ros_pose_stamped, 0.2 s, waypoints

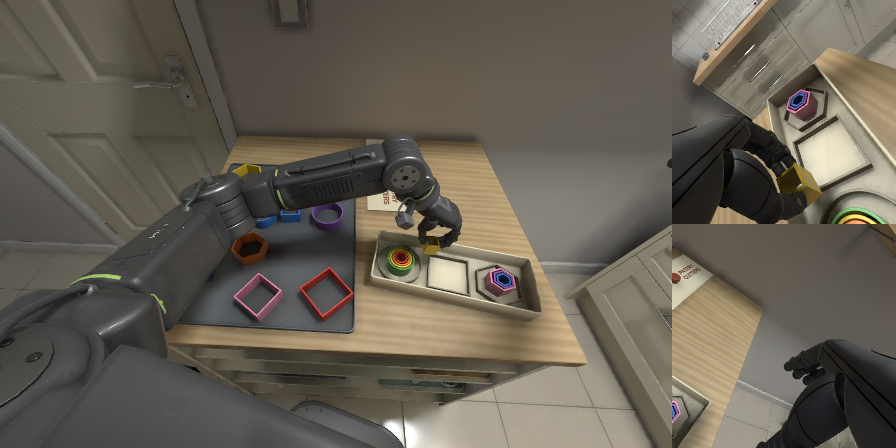R 466 -295 321, 0 0 -100, 100 0 0, 81, tips 13 -10 103, 18 89 104, 3 90 105, -11 90 102, -24 88 86. L 489 -61 88, 0 1 -100, -26 97 1, 21, tips 13 -22 104, 20 -56 105, 5 -56 105, -8 -35 47, -18 -35 43. Base. Head 18 51. Camera 126 23 530, 60 20 -77, 32 -95 0
right_pose: {position: {x: 0.4664, y: -0.2947, z: 0.3206}, orientation: {x: -0.707, y: -0.707, z: 0.001, w: 0.001}}
right_gripper: {position: 0.0806}
right_thumb: {thumb_x: 0.0125, thumb_y: -0.0103, thumb_z: 0.1033}
right_index: {index_x: 0.0178, index_y: 0.0890, index_z: 0.1043}
right_middle: {middle_x: 0.0033, middle_y: 0.0896, middle_z: 0.1053}
right_ring: {ring_x: -0.0106, ring_y: 0.0899, ring_z: 0.1022}
right_little: {little_x: -0.0237, little_y: 0.0878, little_z: 0.0858}
left_pose: {position: {x: 0.4888, y: -0.0609, z: 0.0881}, orientation: {x: 0.132, y: -0.991, z: -0.004, w: 0.000}}
left_gripper: {position: 0.0212}
left_thumb: {thumb_x: 0.0126, thumb_y: -0.0223, thumb_z: 0.1043}
left_index: {index_x: 0.0199, index_y: -0.0561, index_z: 0.1053}
left_middle: {middle_x: 0.0052, middle_y: -0.0560, middle_z: 0.1052}
left_ring: {ring_x: -0.0085, ring_y: -0.0351, ring_z: 0.0471}
left_little: {little_x: -0.0183, little_y: -0.0348, little_z: 0.0426}
base: {forward: 0.0000, left: 0.0000, turn_left: 0.000}
head: {pan: 0.321, tilt: 0.883}

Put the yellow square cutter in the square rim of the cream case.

right_pose: {position: {x: 0.4664, y: -0.2951, z: 0.3205}, orientation: {x: -0.707, y: -0.707, z: 0.000, w: 0.001}}
left_pose: {position: {x: 0.4736, y: -0.1054, z: 0.0798}, orientation: {x: 0.055, y: -0.999, z: 0.000, w: -0.001}}
left_gripper: {position: 0.0065}
left_thumb: {thumb_x: 0.0138, thumb_y: -0.0366, thumb_z: 0.1002}
left_index: {index_x: 0.0191, index_y: -0.0494, index_z: 0.1036}
left_middle: {middle_x: 0.0046, middle_y: -0.0495, middle_z: 0.1033}
left_ring: {ring_x: -0.0086, ring_y: -0.0352, ring_z: 0.0470}
left_little: {little_x: -0.0180, little_y: -0.0349, little_z: 0.0425}
base: {forward: -0.0001, left: -0.0001, turn_left: 0.000}
